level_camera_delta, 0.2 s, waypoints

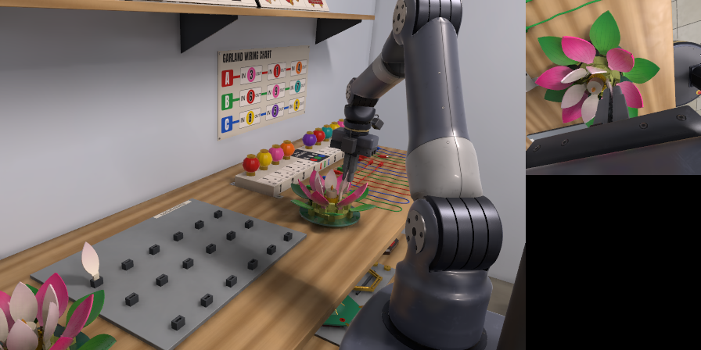R 241 395 1093, -5 100 3, 83 6 -56, 3. Base. Camera 525, 1 34 94, 100 -4 0

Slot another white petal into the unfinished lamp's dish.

R502505500500500500497 B500500500
